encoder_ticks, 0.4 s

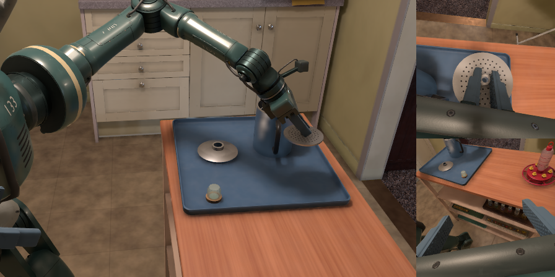R joints 54 57 -6 143 -74 79 11, 306 -128 312, 37 76 -53, 92 -39 7, 110. L joints -30 114 19 95 -104 46 54, 545 523 167, 60 27 -75, 42 -91 0, 14. Torso joints 371. Camera 709 -419 705, -34 78 -53, 91 42 4
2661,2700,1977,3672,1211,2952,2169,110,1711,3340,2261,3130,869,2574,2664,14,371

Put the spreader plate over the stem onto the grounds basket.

2660,2700,1976,3672,1210,2952,2168,110,1981,3100,2217,3123,805,2778,2450,0,371
